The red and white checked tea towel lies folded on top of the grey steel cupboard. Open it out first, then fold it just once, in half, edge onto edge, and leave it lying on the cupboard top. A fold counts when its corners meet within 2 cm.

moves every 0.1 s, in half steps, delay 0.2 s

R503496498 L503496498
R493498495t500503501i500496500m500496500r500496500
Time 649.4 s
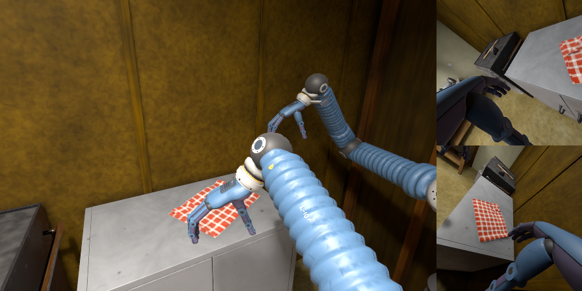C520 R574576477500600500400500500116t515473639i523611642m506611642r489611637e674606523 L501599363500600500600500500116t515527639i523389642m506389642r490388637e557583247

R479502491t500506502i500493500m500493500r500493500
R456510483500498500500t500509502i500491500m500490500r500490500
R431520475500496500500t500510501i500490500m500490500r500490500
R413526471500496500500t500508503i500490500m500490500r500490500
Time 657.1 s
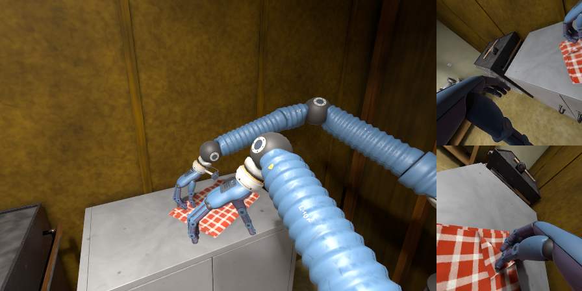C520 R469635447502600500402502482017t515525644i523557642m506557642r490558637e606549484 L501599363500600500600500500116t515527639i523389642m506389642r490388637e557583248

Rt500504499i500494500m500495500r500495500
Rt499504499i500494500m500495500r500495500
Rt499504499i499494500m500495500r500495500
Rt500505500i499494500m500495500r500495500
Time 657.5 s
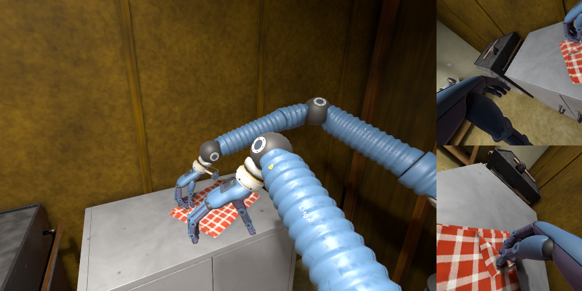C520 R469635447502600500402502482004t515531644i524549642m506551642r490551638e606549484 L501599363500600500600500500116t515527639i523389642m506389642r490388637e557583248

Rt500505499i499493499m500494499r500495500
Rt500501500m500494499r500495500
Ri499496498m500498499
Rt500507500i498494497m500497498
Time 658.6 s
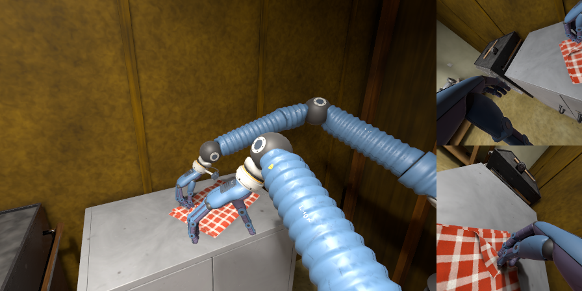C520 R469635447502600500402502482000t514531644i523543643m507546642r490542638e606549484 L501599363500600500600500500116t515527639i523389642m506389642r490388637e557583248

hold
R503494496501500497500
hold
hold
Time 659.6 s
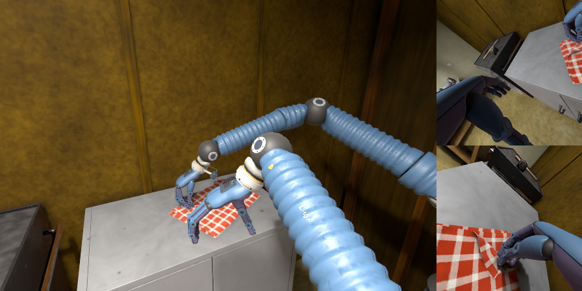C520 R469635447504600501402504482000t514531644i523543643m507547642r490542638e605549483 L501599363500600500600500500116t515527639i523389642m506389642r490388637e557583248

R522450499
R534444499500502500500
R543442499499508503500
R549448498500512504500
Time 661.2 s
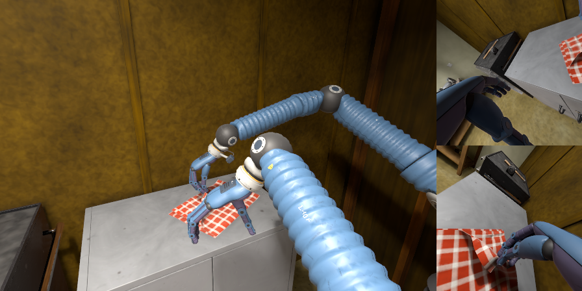C520 R484617446500600500400500493000t514531644i523543643m507547642r490542638e622536488 L501599363500600500600500500116t515527639i523389642m506389642r490388637e557583248

R596468475500522500500e562454500
R597488477502520499500
R596506478501518497500
R591522478501518497500
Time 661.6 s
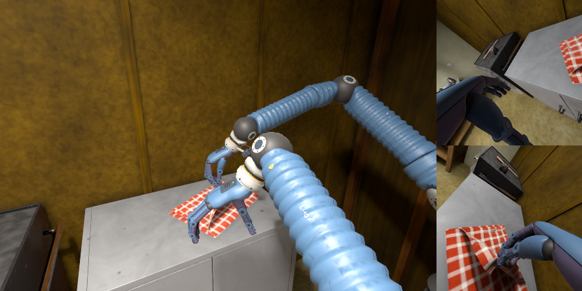C520 R504609442499600500400500509000t514531644i523543643m507547642r490542638e639525490 L501599362500600500600500500116t515527639i523389642m506389642r490388637e557583248

R587532479501516497500
R580544480501514497500
R569550484499512498500
R546552488499508498500
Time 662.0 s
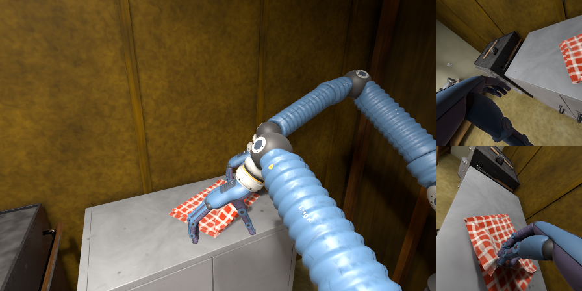C520 R520614438500600500402500520000t514531644i523543643m507547642r490542638e647522491 L501599363500600500600500500116t515527639i523389642m506389642r490388637e557583248

R521548493
R505544497
R499540498
R497534499
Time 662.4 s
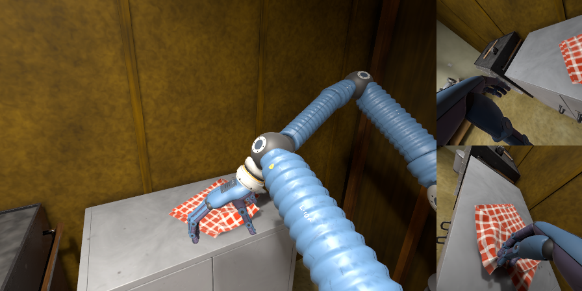C520 R530625436501600499403501526000t514531644i523543643m507547642r490542638e649524493 L501599363500600500600500500116t515527639i523389642m506389642r490388637e557583248

R497526499
R500514500
hold
hold
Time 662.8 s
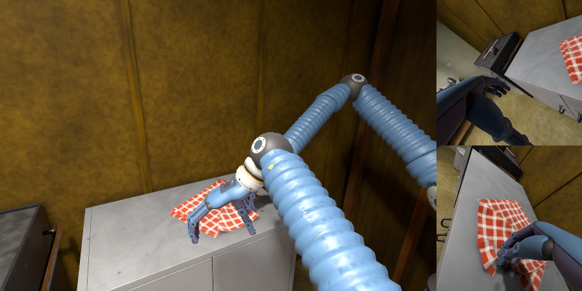C520 R529634436502600499403502526000t514531644i523543643m507547642r490542638e645527494 L501599363500600500600500500116t515527639i523389642m506389642r490388637e557583248

hold
hold
Rt501513499i498495497m499498498r500502500
Rt501501500i500507499m500507499r499510501
Rt501488501i501518500m500518500r500524502
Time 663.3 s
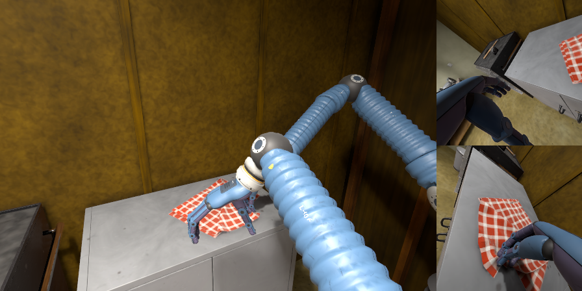C520 R529634436501600500403502526000t514531644i523543642m506547642r490543638e645527494 L501599363500600500600500500116t515527639i523389642m506389642r490388637e557583248

Rt501482501i501519500m500519501r500519500
Rt500485500i500517501m500513501r501510498
Ri499509500r500506499
Rm500502500r500505500
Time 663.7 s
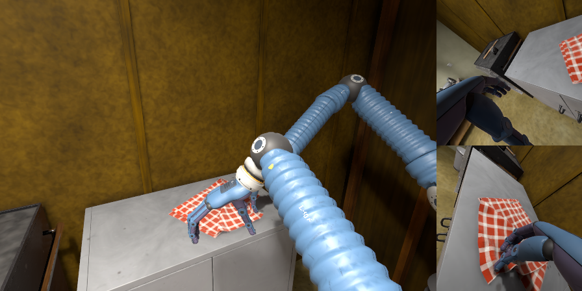C520 R529634437501600500403502526031t515518645i524562642m506565642r489564638e645527494 L501599363500600500600500500116t515527639i523389642m506389642r490388637e557583248

hold
hold
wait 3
R503482496 Lt500497501i500504500m500504500r500503500
R501464497 Lt500494502i500507500m500507500r500507500
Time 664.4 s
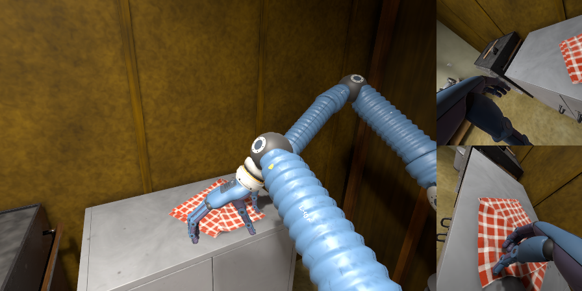C520 R529634437501600500403502526039t515514644i523568642m506568642r490569638e645527494 L501599363500600500600500500116t515527639i523389642m506389642r490388637e557583248

R501438497 L504496500t500491502i500509500m500509500r500510500
R495420498500498500500 L507496505t500490501i500510500m500510500r500510500
R468420500500486500500 L511498512t500492503i500510500m500510500r500510500
R437434503500474500500 L512500516t499492501i500510500m500510500r500510500
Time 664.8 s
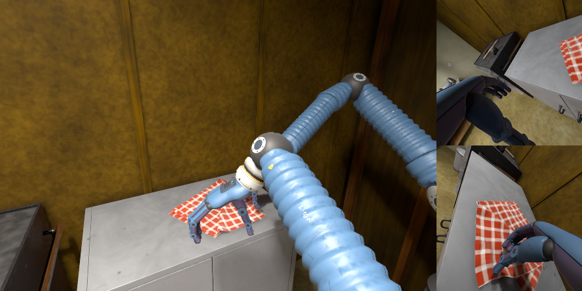C520 R529626436501600500403501525039t515514644i523568642m506568642r490569638e649524493 L501599363500600500600500500105t515518641i523398642m506398642r490398637e557583248

R418452505500468500500 L510506522t500489500i500510500m500510500r500510500
R413464505500466500500 L509506525t500495498i500510500m500511500r500510500
R413472505500464500500 L512504525t500497499i500510500m500511500r500511500
R415476504501464502500 L516502528t500496500i500511500m500511500r500511500
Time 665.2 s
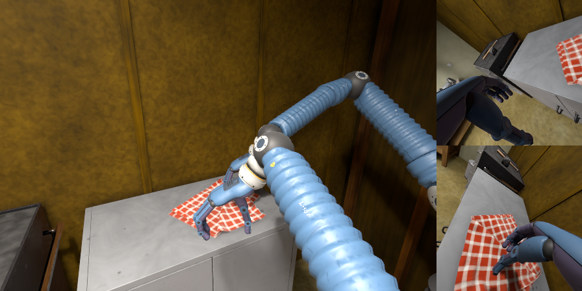C520 R518614437502600500401502510039t515514644i523568642m506568642r490569638e645524492 L503600366500600500600500500082t515507643i523410642m506410642r490409637e556583251

R415484504499466503500 L522506536t500492498i500511500m500510500r500511500
R415492504499466503500 L530508545t500492500i500511500m500510500r500510500e496504541
R417502503498466501500 L543512561500498500500t500493501i500505500m500505500r500505500e499478551
R421506503500468500500 L557514573t500492501i500505500m500505500r500505500e502466556
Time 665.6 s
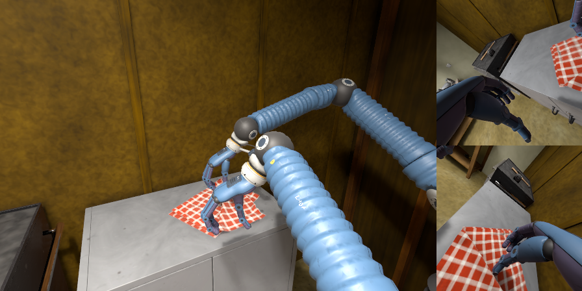C520 R497610439502600500402502482039t515514644i523568642m506568642r490569638e628535491 L506602374500600500600500500060t515501642i523426642m506426642r490426637e555584258

R429506504501470502500 L565514578502496499500t500490501e502476568
R437508503499472503500 L565516578501496497500t500489501e502490572
R441510501499476503500 L560516581501496497500t500496501i500503500m500502500e507470578
R445514501501478502500 L553522585500496500500t500486502i499508498m500505499e511464585
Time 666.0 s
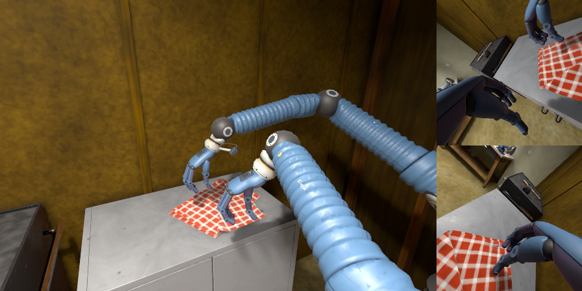C520 R482612440503600501408503462039t515514644i523568642m506568642r490569638e617543489 L516606388501600500600499502045t515492644i523432642m506432642r490432637e556578267

R452512500501480502500 L543524588500496500500t500498500i500499500m501500500e519452586
R457520501500482500500 L533532591500496500500t500496500i500500499m500500499e525448594
R459516500499484503500 L524530592503496501500t500504499i501495501m500497501e524466596
R465526499500486500500 L522540588e517508596
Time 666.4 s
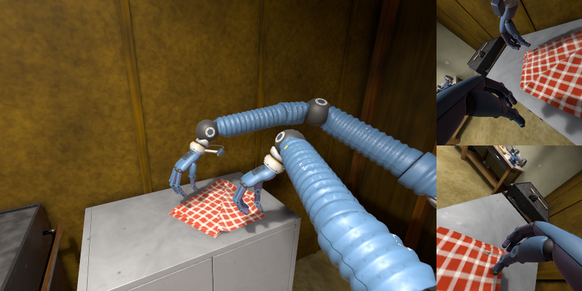C520 R470616441502600501415502447039t515514644i523568642m506568642r490569638e606551485 L527612406502600499600498505029t515481646i522438641m506435642r490432637e558570283

R470522501501488502500 L515538583501498502500i500498501
R478520498501490502500 L513534575501498502500
R487516498 L511528556500498500500
R494508497500498500500 L506516536
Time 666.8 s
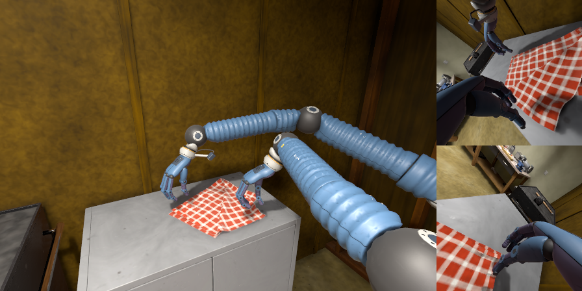C520 R461621441502600501422502438039t515514644i523568642m506568642r490569638e597558480 L531620426502600500600498507037t515484645i523433642m506433643r490432637e563567302

L502506515
hold
hold
hold
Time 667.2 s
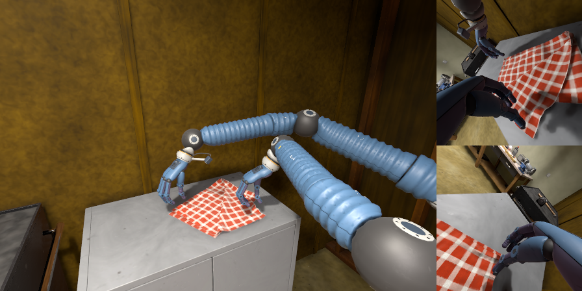C520 R459624441502600501423502436039t515514644i523568642m506568642r490569638e595560479 L532625435502600499600498508037t515484645i523433642m506433643r490432637e565571312

hold
hold
R502496499
L504492495
hold
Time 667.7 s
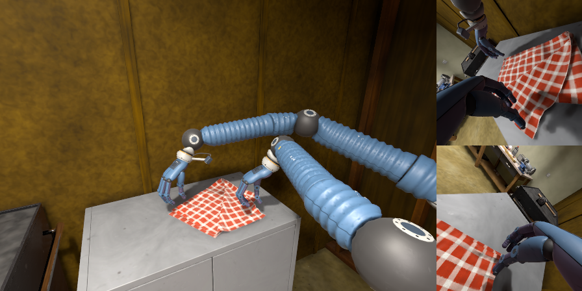C520 R459624442501600501423502436039t515514644i523568642m506568642r490569638e595560479 L532625435502600500600498508037t515484645i523433642m506433643r490432637e565571312

hold
hold
R501500497t500501500i500499500m500499500r500499500 L504500495502494499500
R499508498t500503500i500498499 L505506493502490499500
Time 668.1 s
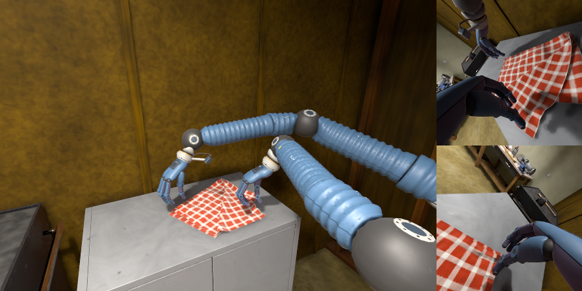C520 R459624442501600501423502436039t515514644i523568642m506568642r490569638e595560479 L532624435502600500600498508037t515484645i523433642m506433643r490432637e565570311

R496516497t500507501i500496499m500497499 L506516490501486497500e502514515
R495524498499500503500t500501500i500500501m500499500 L508526489501482497500e501518513
R495532498t500498500i500501501 L508532489501482497500e500526516
R497534499m500501500 L508534491501486497500e499528514
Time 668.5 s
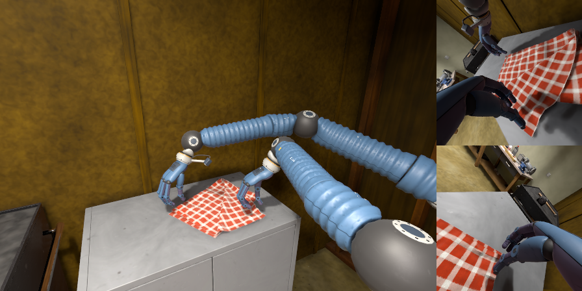C520 R458626442501600501423502436034t515518645i523566641m506567642r490568638e594561479 L532626434503600501599497515037t515484645i523433642m506433643r490432637e564571311

R499530498 L506530494501492497500
R501520497 L503520496
R505518497 L503518496
R503514498 L503516496
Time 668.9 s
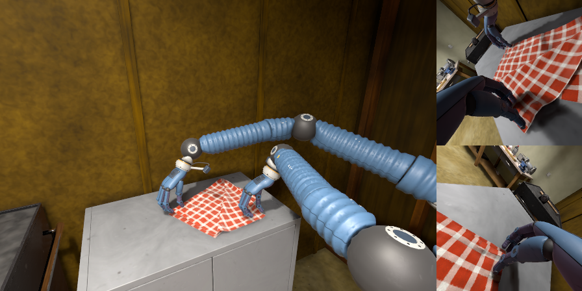C520 R457634442500600501423501436036t515516645i523567642m506567642r490568638e593565479 L533634432505600502597495525037t515484645i523433642m506433643r490432637e564576312

R502506499
L502500499
hold
Rt501500500
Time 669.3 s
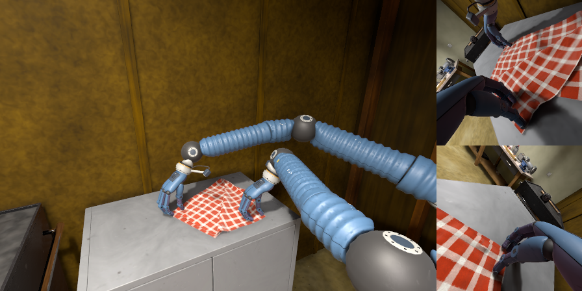C520 R457637441500600501423501436036t514516645i523567642m506567642r490568638e592566479 L534637432505600502597495525037t515485645i523433642m506433642r490432637e563577312

hold
R503502498
R503496498 L502498499i500499500m500500499
R503494498
Rt501499500
Lt500499500i501498501m500500501
